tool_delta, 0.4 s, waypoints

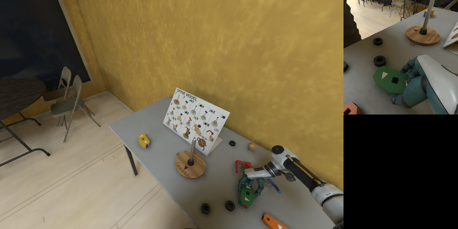R 366 690 270, -24 85 -48, -90 0 44, 32, tips 15 15 124, 15 79 125, 6 44 70, -10 40 62, -21 39 56. Base. Camera 722, 0 62 78, 100 0 0

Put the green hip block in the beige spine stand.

R523540441490501514485t500518497i502484498m500500496r500500497l500500498 B500500500
